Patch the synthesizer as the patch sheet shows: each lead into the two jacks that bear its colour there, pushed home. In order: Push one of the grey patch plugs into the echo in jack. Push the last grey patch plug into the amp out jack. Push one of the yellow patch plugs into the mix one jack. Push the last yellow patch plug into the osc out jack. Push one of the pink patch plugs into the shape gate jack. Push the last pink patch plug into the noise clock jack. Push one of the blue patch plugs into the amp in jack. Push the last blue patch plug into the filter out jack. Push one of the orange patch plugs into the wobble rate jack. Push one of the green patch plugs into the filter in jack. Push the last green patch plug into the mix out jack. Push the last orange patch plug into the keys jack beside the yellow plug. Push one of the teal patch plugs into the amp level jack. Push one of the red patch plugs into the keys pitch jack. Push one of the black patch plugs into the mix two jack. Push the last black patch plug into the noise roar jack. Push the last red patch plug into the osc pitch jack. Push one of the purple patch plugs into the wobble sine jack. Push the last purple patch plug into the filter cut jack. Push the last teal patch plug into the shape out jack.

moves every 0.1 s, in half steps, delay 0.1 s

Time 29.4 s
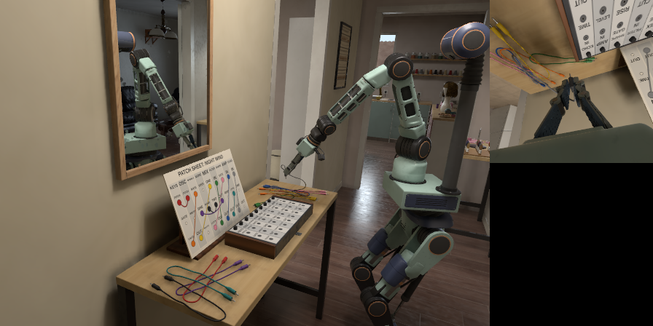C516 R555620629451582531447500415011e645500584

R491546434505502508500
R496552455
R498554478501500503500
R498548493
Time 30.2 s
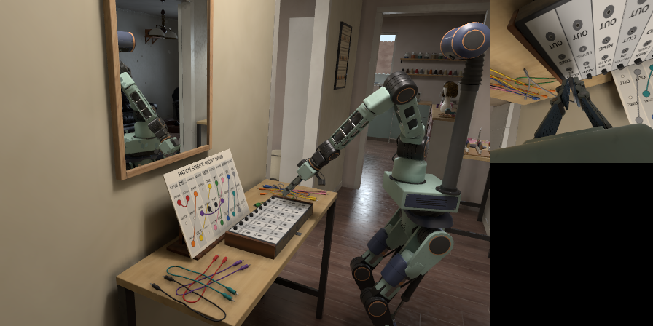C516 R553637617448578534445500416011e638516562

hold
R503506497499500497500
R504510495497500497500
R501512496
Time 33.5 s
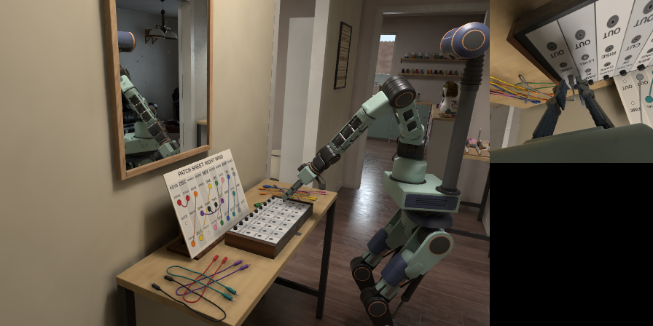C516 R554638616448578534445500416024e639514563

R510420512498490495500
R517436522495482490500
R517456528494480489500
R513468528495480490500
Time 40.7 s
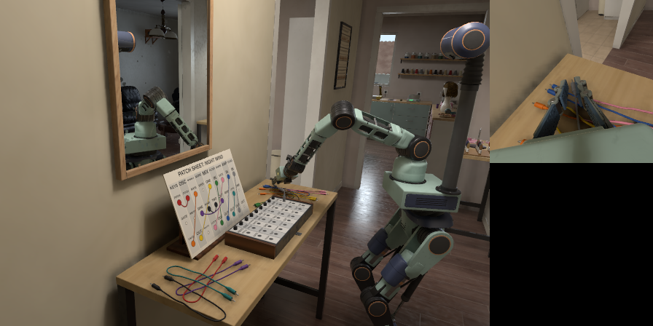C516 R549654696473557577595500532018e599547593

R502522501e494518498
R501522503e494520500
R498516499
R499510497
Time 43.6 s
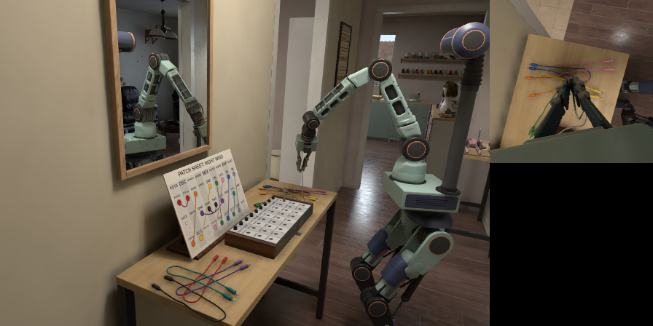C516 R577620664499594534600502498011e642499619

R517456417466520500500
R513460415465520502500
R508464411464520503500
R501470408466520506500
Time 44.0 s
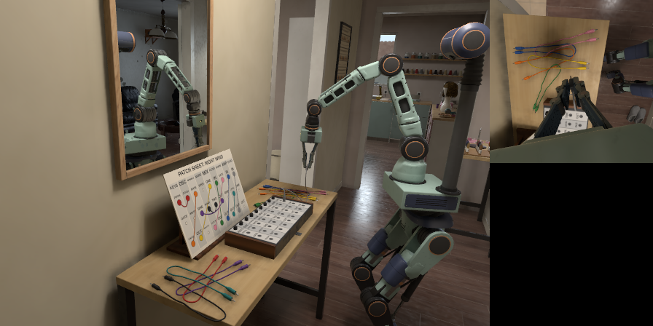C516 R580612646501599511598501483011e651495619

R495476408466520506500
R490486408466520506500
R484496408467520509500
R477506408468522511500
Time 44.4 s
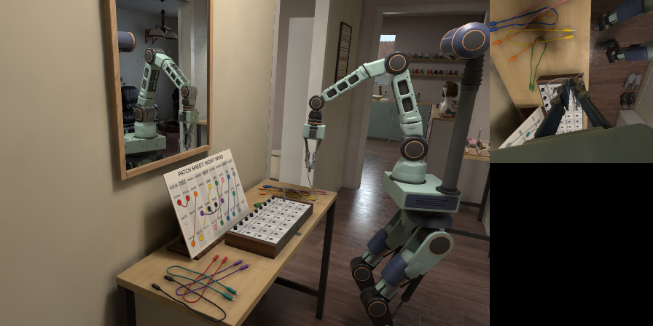C516 R578608626495599487595500468011e655493618

R473520413467522513500
R471536420467520513500
R470552428468520516500
R470562439470518516500
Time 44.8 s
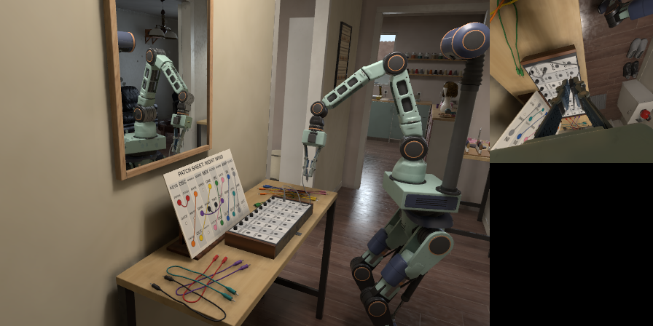C516 R572615608482593466589500454011e651495620

R474572456475516514500
R480574473481514510500
R489568485489508506500
R497558492
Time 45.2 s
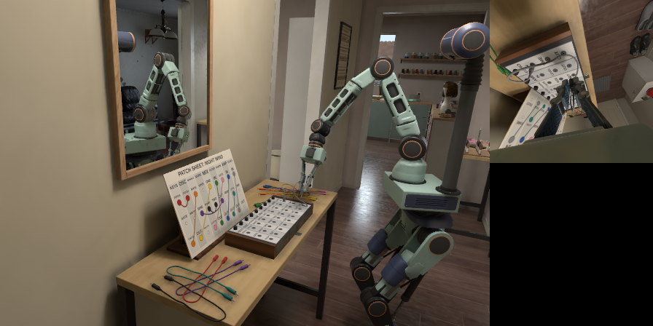C516 R568630601472585456584499446011e641501630

R501544498
R502528501
R502514501
R500504500500502500500
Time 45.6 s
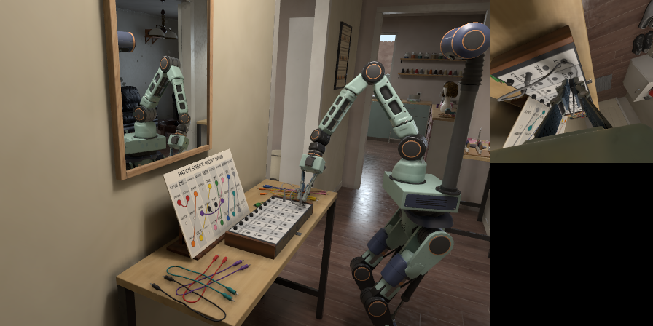C516 R568637601471585456584500445011e637505634

hold
hold
R497502492503498499500
R492502486506498496500
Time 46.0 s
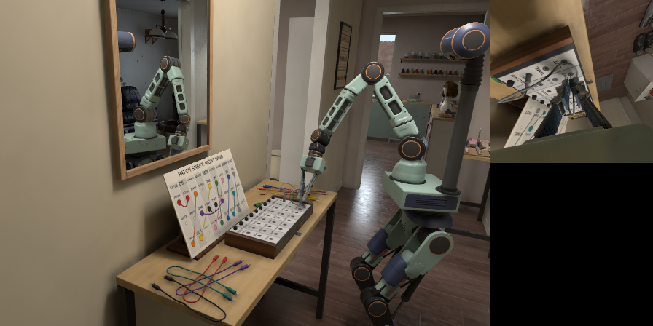C516 R568637601471585456584500445011e637505634

R493504491505500498500
R497504497
R502508501
R500512500
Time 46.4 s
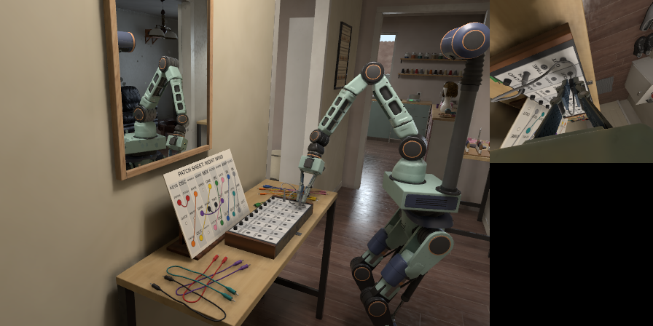C516 R567638599472586458584500445011e635505632

R500516500
R500518500
hold
hold
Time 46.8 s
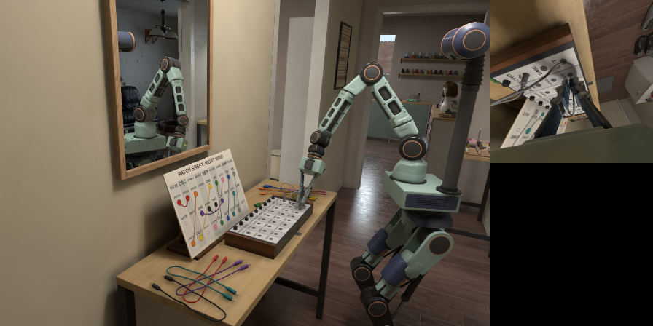C516 R567639599471586457584501445011e635506634

R500508500
R502498501
R503496503500500500500
R502496505499500504500
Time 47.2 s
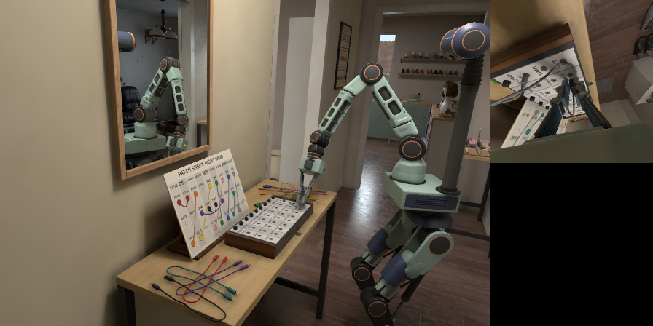C516 R567639599472586458584500445011e636506633

R502502505497500503500
R502506501e496504505
R501512498
R501514498
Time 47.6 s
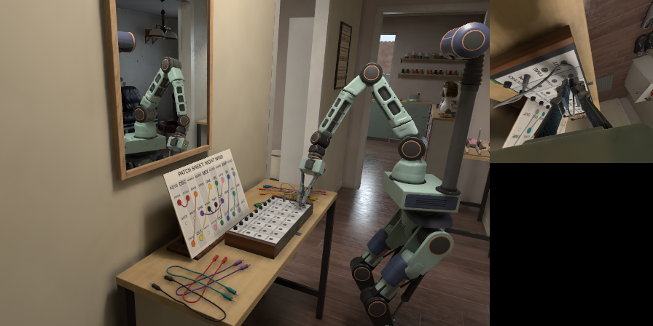C516 R567640600471585456584501445011e635507635

R500510500
hold
hold
hold
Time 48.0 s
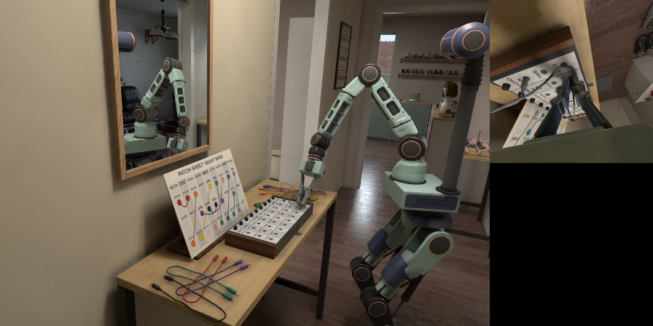C516 R567641600471585456584501445011e634507636

R500510500
R502518501
R502524501
R502528501
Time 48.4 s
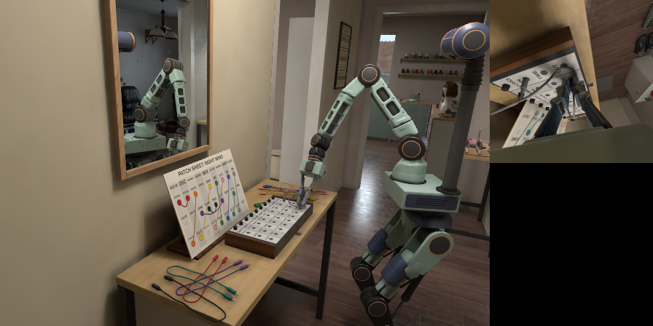C516 R567643600470584456584501445011e634509638

R502524501
hold
hold
R500508500503500499500
R500498500500498500500
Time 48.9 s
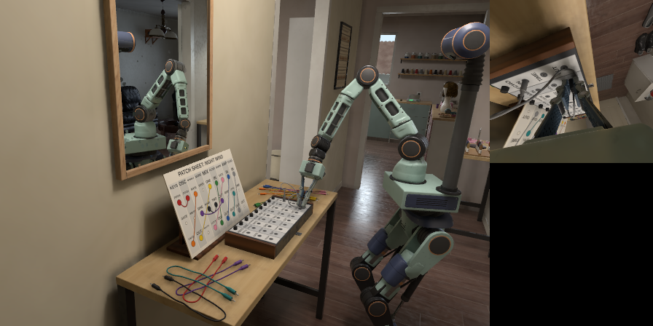C516 R567643600469584455584501445011e634509639

R501496498
hold
hold
R500496500497500501510
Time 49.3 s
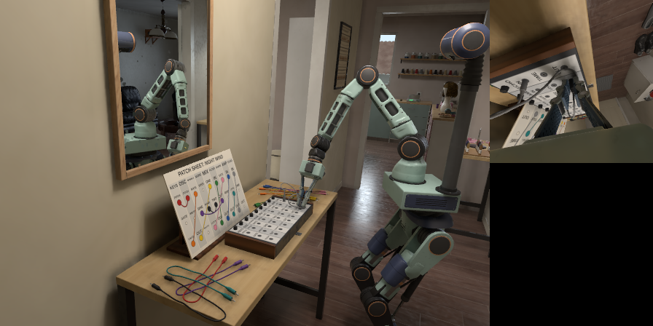C516 R567643600470584455584501446011e634509639

R500496500497500501508
hold
R502500501
hold
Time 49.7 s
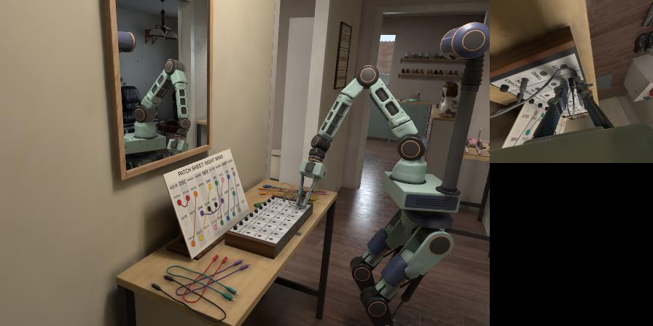C516 R567642600469584454584501446019e634509640

hold
hold
R498484499500500500505
R500464500
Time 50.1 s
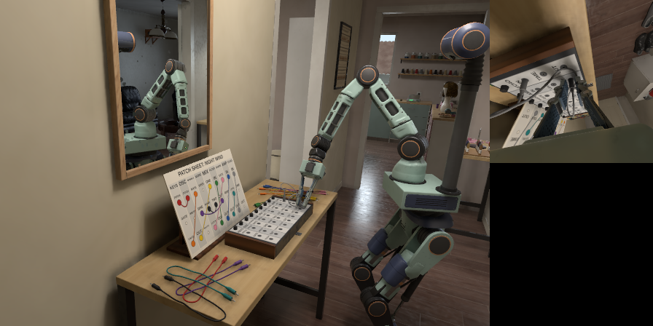C516 R567641600470583454584501446020e635508639

R499438502503502499500
R500422504503504497500
R503422510504510495500
R505432519507516492500
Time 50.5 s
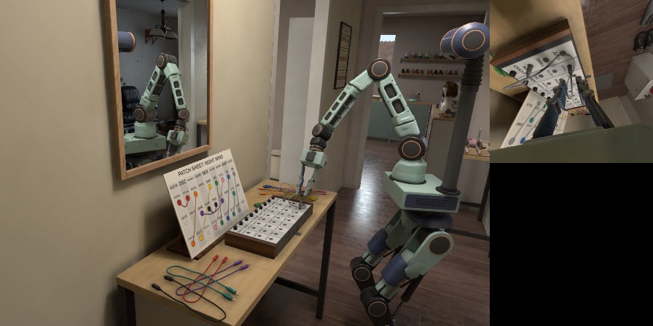C516 R568626601469585458582501442024e645499628

R508448531511524487500
R507458537515528484500
R510468540515530484500
R511472545515530484500
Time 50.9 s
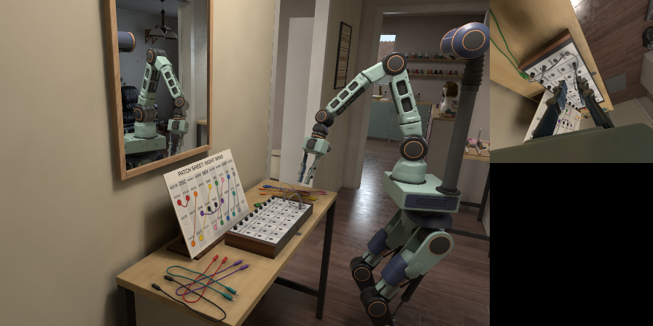C516 R570617609472592472569499428024e654494618

R509476549515532482500
R509480549513532482500
R509486549512530481500
R510490551512530481500
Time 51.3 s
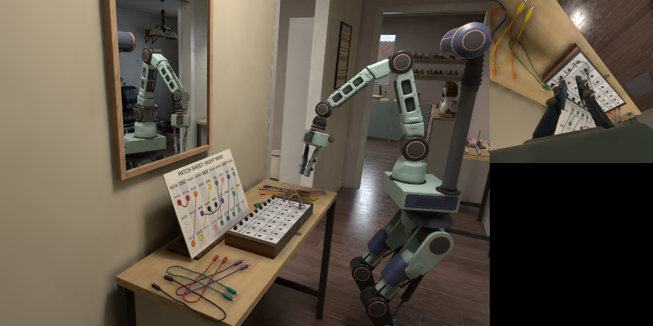C516 R572612619479597487551500414024e656493614

R510494553510530480500
R510498551508530479500
R510502553508532479500
R509506555509532478500
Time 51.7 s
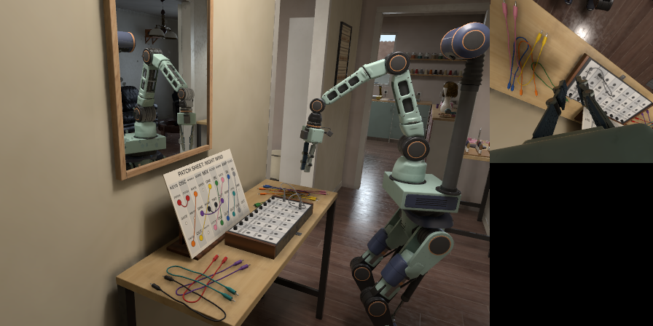C516 R574611631493600497529500404024e651494615

R510508553506530479500
R508514552504530478500
R510518553502530477500
R509522550502530479500
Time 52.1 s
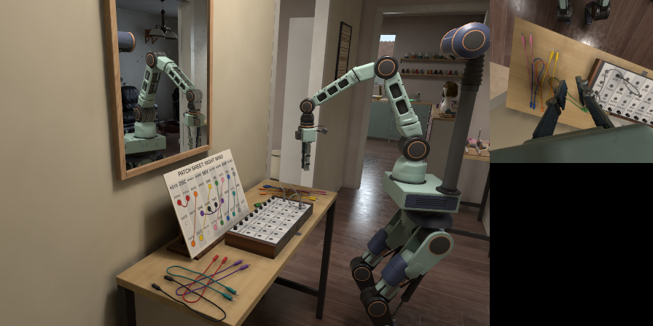C516 R576614643510600500507500400024e640499617

R507526550500530478500
R507530550500530478500
R507538548498530478500
R509540544497530480500
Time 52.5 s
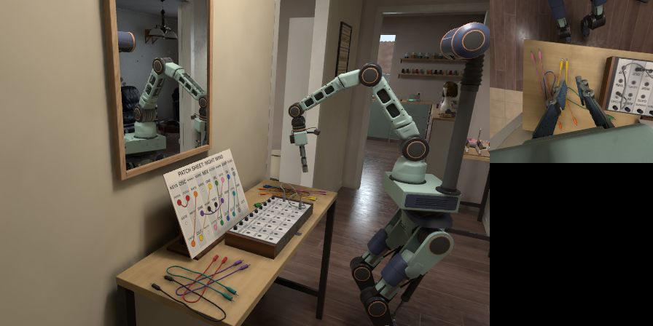C516 R577620653526596496484500401024e628508623

R508540541495530481500
R504544540495530481500
R505550538493530480500
R507552533493530480500
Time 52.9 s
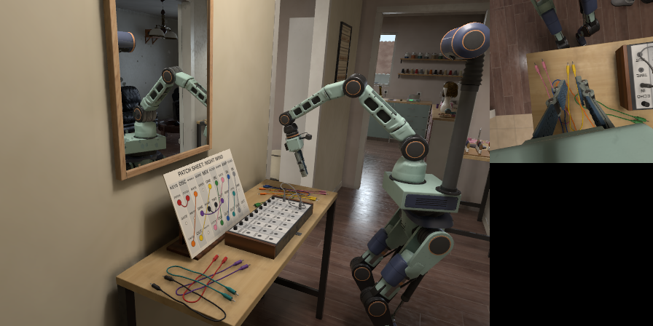C516 R578630662538591484462500408024e616522632

R506552528492526482500
R502548522492522486500
R501540515495516492500
R503530510498508495500
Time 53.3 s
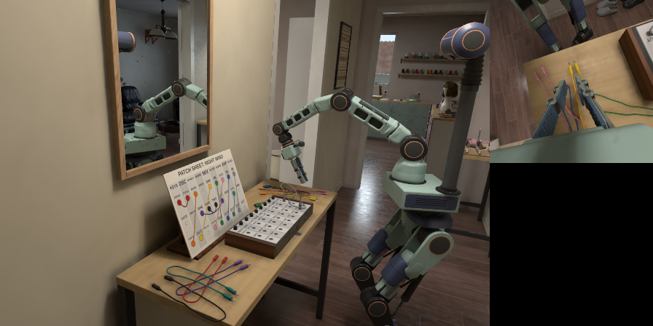C516 R579640667545585472447500415024e609537641

R501514503
hold
R500500500
hold
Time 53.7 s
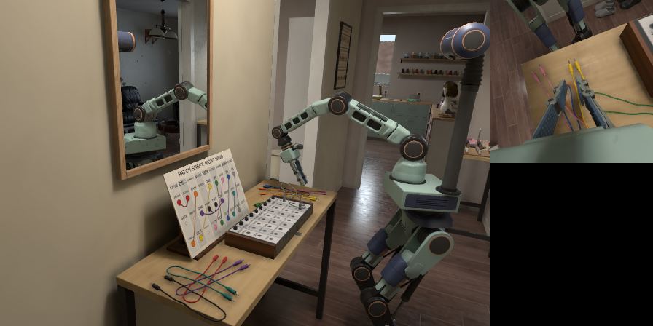C516 R579642667545585471446500416024e609538642

R501502498500500500494
R507506494497500497500
R514514491493500491500
R523524485489500483500
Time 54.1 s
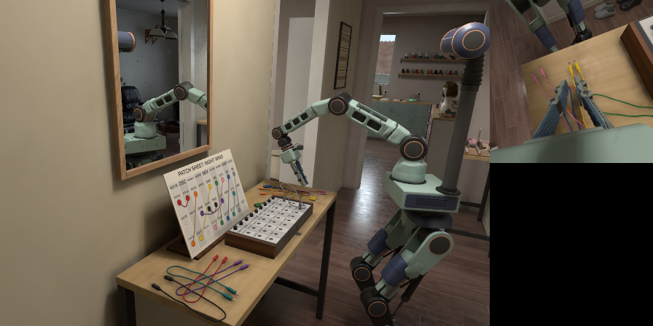C516 R581643666548582469446500416018e608540643

R529532481487500478500
R530536477485500477500
R530534477484500479500
R526526482487500482500
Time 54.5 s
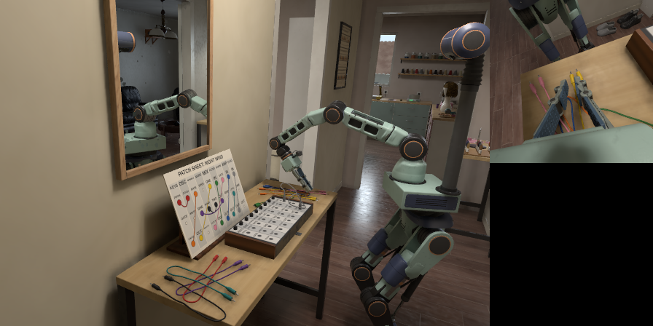C516 R587650662560570461446500416018e604552646

R520518488492500486500
R509510493
hold
hold
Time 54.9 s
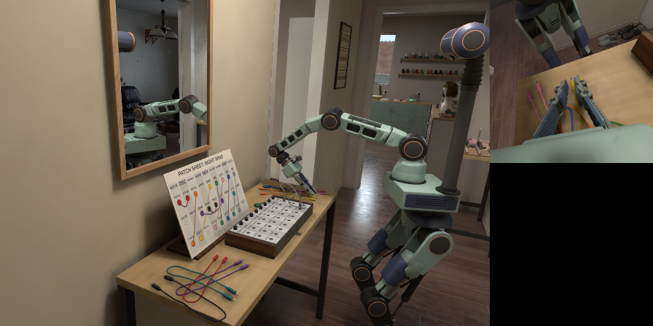C516 R590653660564565459446500416018e603557646

hold
R486500509498496499496
R473504515498494499500
R479516511498496499500
R494522504
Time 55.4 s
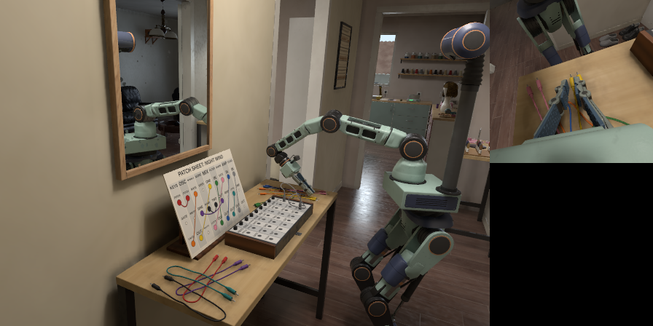C516 R586654662565564460448500414014e602564647

R500522500
R500518500
hold
hold
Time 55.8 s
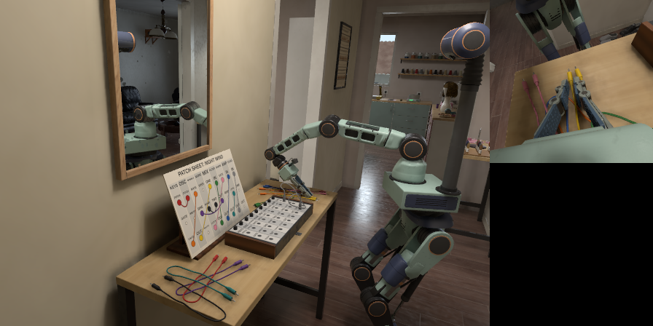C516 R586657662566564460448500414014e602566648

R500504500500500500524
R500502500
R500500500
R502500501502500501503
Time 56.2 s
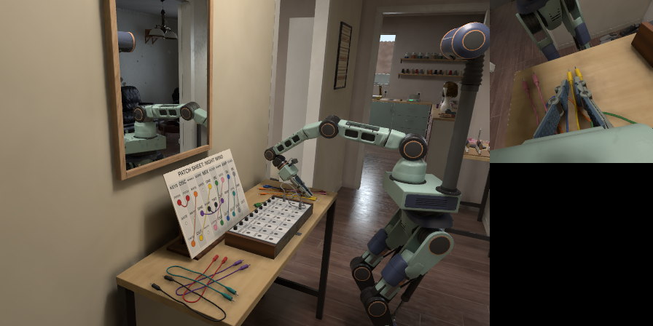C516 R586657662566564460448499414027e602566648

R508500497
R514500492
R520500488
R520500488
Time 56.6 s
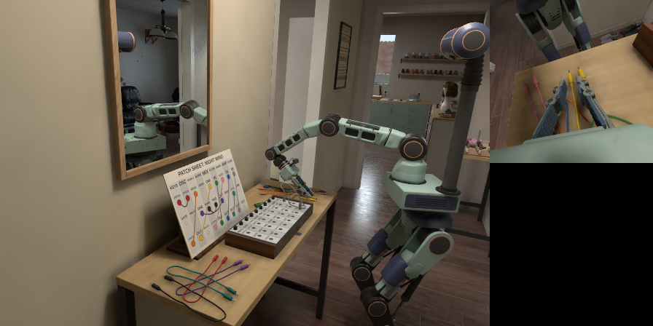C516 R588657661566564461448500414024e602562647

R514502491
R505506498
hold
hold
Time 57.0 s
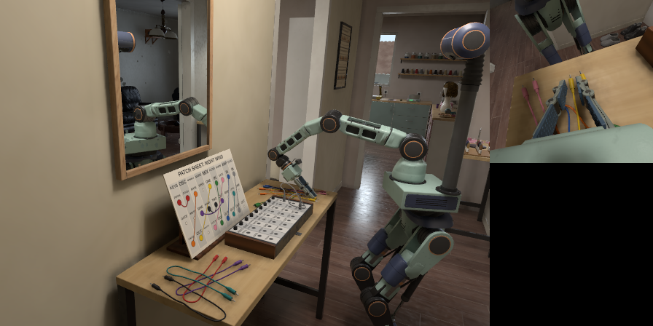C516 R590657660566564460448500414024e602560646

R500504500500500500490
R500502500500500500490
R500502500500500500490
R502500501500500500484
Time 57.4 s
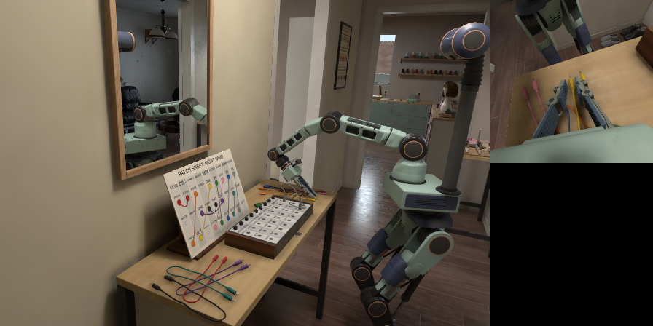C516 R590657660566564460448500414014e602561646

hold
R500500500
hold
hold
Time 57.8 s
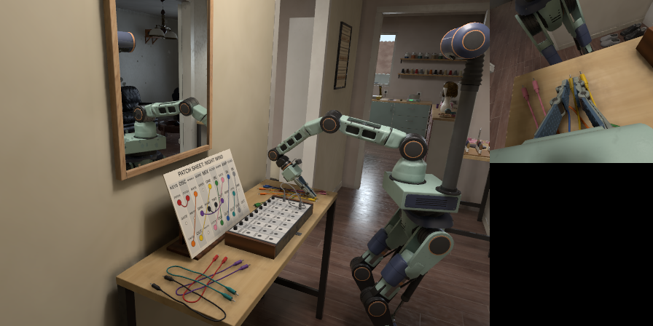C516 R590657660566564460448500414011e602560646

R498486499
R495470502501500503500
R484456509505498508500
R469448514509498514500
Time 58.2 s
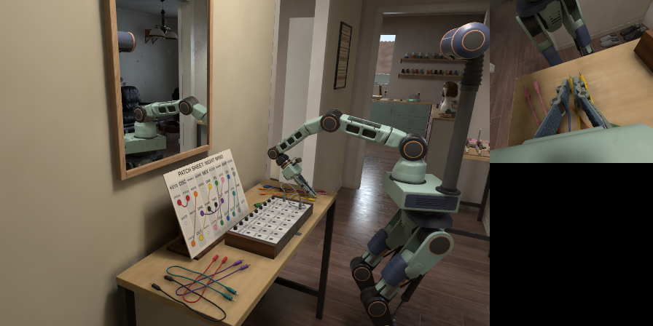C516 R589653660565565461449500414011e603555645

R452450520515500523500e509444482
R441458526517500528500e510448480
R432458532517498528500
R428456532515498527500
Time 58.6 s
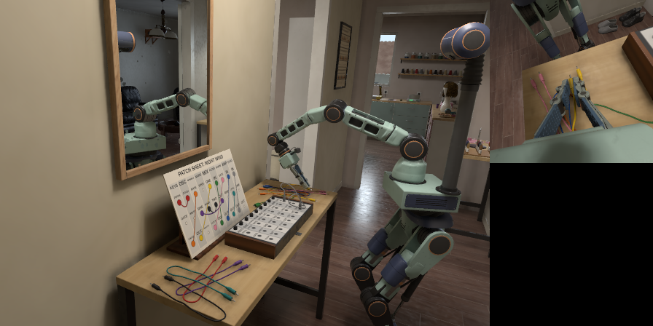C516 R578643665552579469449500414011e605545642

R433452530517500528500
R441452526516500530500
R451452522518498532500
R459454518519498533500
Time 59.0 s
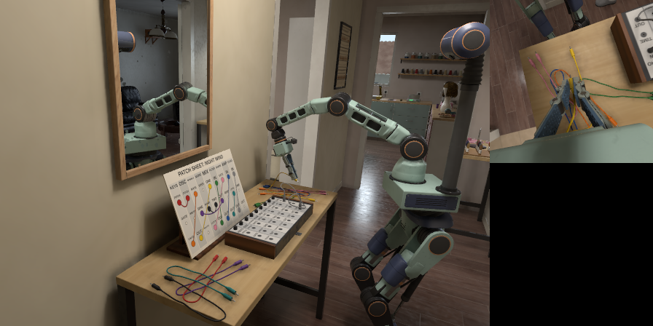C516 R564633671534592480450499413011e610534639

R467454513520500531500
R470452512518500531500
R472448511518500532500
R476444508519500533500
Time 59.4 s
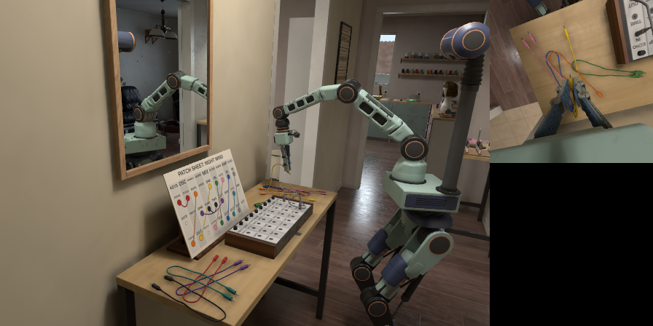C516 R557623674511599493450500413011e619519632

R481444505519500533500
R485440507519500533500
R489438506518500531500
R490434503516500530500
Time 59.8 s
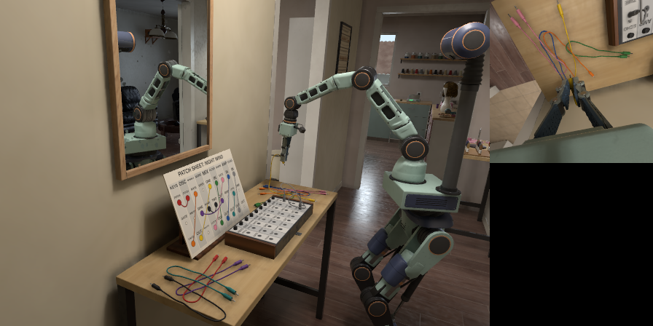C516 R553610675486599508450500413011e632505625

R489426502515498527500
R490418503513498522500
R492406503511500517500
R493396502506500511500
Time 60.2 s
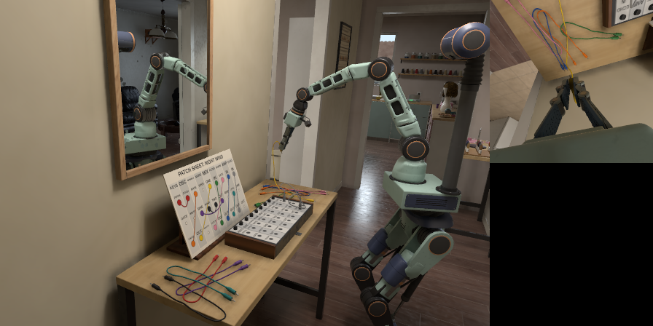C516 R551593676467593518451500413011e645497620

R493392502504500506500
R495396502
R495394502
R495398502
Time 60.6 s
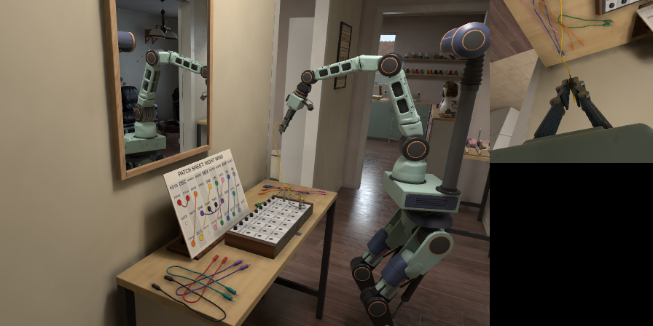C516 R550570676464591520451500413011e651495618

R495416502501500503500
R495438502
R492450503502500505500
R492454503502500505500
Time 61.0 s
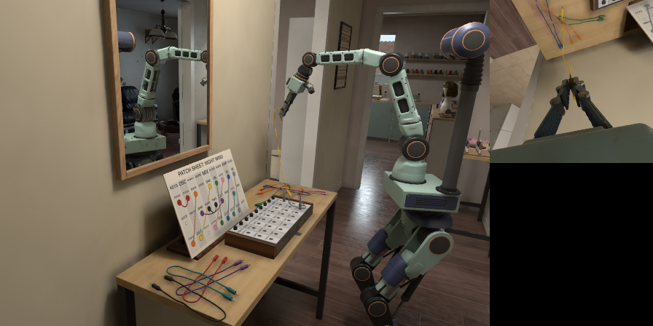C516 R549553677463590521451500413011e651495618

R495464502502500505500
R497474501
R495468502501498503500
R494456504503498503500
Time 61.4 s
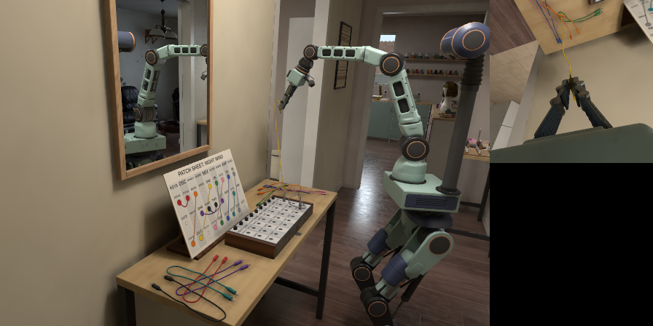C516 R548546677460589522451500413011e651495619

R494450504502500505500
R493454502502500505500
R493464502503500503500
R496478500
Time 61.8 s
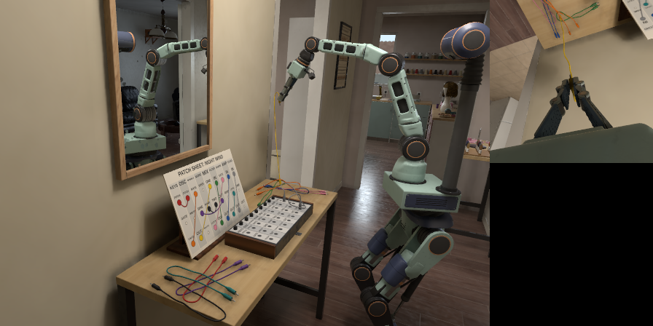C516 R546535678457587523452500412011e650495619

R497490501
hold
R500500500499500502500
hold
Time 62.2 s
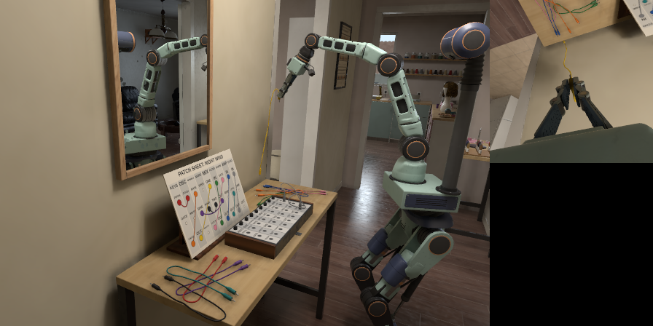C516 R546534678457587524452500412011e650495619

hold
hold
hold
hold
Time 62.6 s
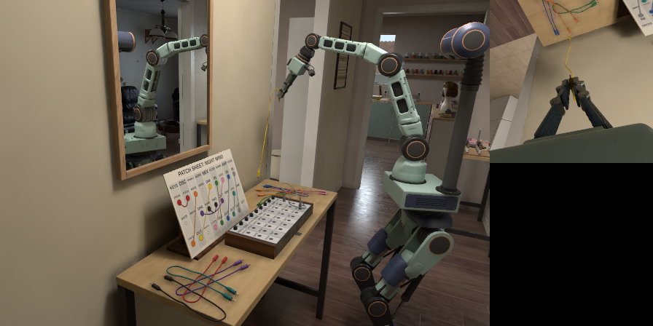C516 R546533678456587524452499412011e650495619

hold
hold
hold
hold
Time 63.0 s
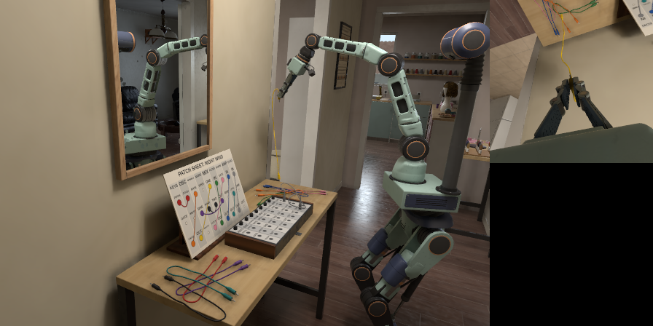C516 R546533678456587524452499412011e650495619

hold
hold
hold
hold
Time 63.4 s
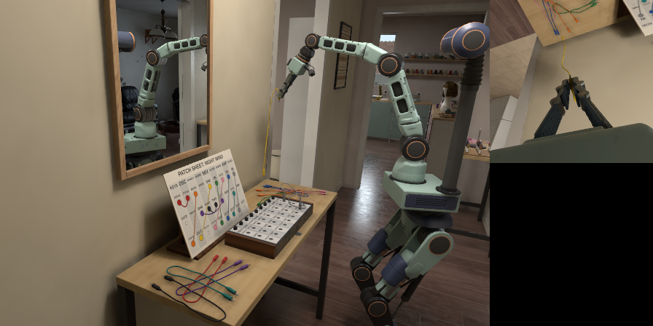C516 R546534678456587524452499412011e650495619

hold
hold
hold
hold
